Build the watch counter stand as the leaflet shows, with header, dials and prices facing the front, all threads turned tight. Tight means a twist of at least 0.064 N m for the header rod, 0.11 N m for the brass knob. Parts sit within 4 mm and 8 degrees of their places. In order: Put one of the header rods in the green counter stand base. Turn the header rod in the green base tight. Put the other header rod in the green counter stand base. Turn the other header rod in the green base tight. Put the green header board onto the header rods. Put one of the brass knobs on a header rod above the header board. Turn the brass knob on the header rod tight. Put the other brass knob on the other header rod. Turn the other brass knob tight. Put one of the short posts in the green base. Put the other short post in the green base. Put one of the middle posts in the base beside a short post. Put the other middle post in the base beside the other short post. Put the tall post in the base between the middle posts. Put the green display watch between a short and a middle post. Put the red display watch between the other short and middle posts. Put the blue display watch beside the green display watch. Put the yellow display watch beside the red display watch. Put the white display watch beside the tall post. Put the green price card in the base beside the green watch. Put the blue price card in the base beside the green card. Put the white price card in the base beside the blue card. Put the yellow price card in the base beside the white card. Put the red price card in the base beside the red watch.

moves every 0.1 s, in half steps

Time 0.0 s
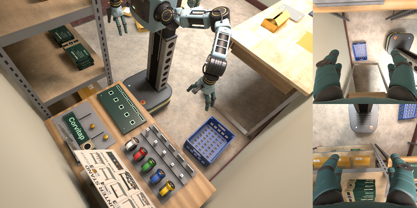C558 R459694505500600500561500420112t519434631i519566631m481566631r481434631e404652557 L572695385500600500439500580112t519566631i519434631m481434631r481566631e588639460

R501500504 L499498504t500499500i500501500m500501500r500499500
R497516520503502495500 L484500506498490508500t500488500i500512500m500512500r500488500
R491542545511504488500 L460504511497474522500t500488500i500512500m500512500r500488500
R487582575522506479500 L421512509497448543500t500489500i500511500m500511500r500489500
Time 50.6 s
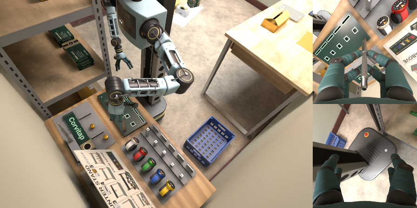C558 R461822536531579447412545516112t519434631i519566631m481566631r481434631e433710598 L475708361500600500491500400007t519511630i519488630m481495627r481505627e544671389

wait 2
Lt500489495i501518491m500513493r500487493
Lt500499500i500499500m500501500r500499500
Lt500502500i500498500m500498500r500502500
Lt500504500i500497500m500496500r500504500
Lt500509500i500492500m500490501r500510501
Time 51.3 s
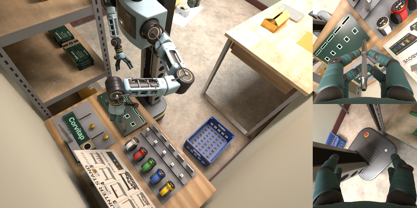C558 R461822536531579447412545516112t519434631i519566631m481566631r481434631e433710598 L475708361500600500491500400015t519515630i519484631m481492628r481509628e544671389

Lt500510501i500491500m500488502r500512502
Lt499507500i500494500m500489502r500511502
Lt499503501m500492502r500508502
hold
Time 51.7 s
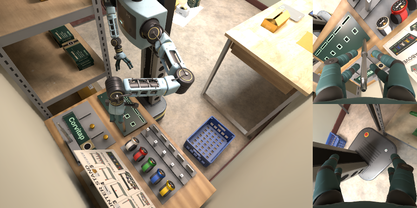C558 R461822536531579447412545516112t519434631i519566631m481566631r481434631e433710598 L475708361500600500491500400030t518523631i519477631m481479631r481521631e544671389

Lm500497501r500503501
L501498502
L501494502
L497492503498498500500
L487492503496492501500m500499500
L468500502488480505500t500505500i500495500m500494500r500506500
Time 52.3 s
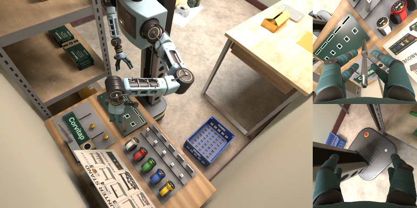C558 R461822536531579447412545516112t519434631i519566631m481566631r481434631e433710598 L475707361500600499492499400030t518523631i519477631m481478631r481522631e544671389

L446512503481466512500
L421526503473450518500
L398540503467438525500r500502500
L383546499463430534500
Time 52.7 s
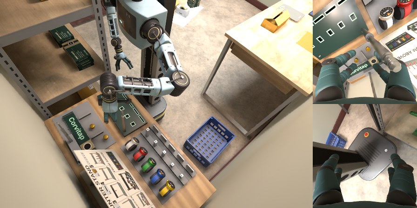C558 R461822536531579447412545516112t519434631i519566631m481566631r481434631e433710598 L464711361494599486516487402040t518528631i519472631m481472631r481528631e538675387

L374546491461428540500
L374542485462428546500
L376536477463430548500
L377534471466432553500
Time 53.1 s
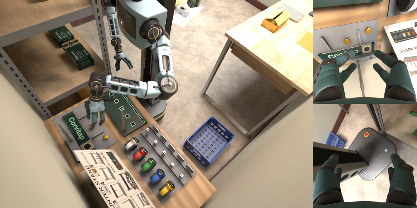C558 R461822536531579447412545516112t519434631i519566631m481566631r481434631e433710598 L444718358484591462556477421040t518528631i519472631m481472631r481528631e527684386

L380532470469434556500
L388530470473440557500
L400530473478448554500e431544520
L420528475484460546500
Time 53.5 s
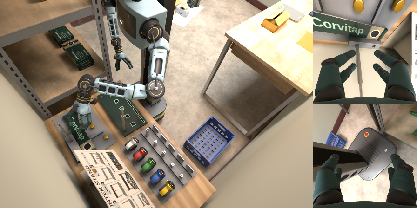C558 R461822536531579447412545516112t519434631i519566631m481566631r481434631e433710598 L425723352476578442585488448040t518528631i519472631m481472631r481528631e514693389

L441524479489472534500
L463520482492484523500
L483514487
L494508490
